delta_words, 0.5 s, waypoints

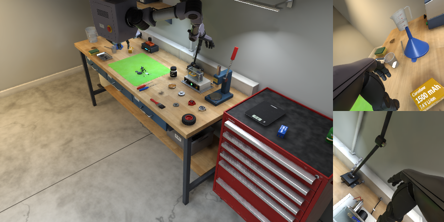R 257 843 1831, 0 100 0, 69 0 72, 96, tips 15 -12 123, 26 105 124, 5 106 125, -16 106 122, -40 102 103. L -443 1076 2414, 1 100 0, 99 -1 -13, 59, tips 15 -10 124, 24 -84 125, 5 -84 125, -14 -84 121, -36 -83 110. Base. Camera 1152, -2 61 79, 100 3 0

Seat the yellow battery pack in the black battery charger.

R right 0 L right 28 down 34 away 34 tipaway 0 close 6t500498500i500503501m500503500r500502500l500502500 B500500500
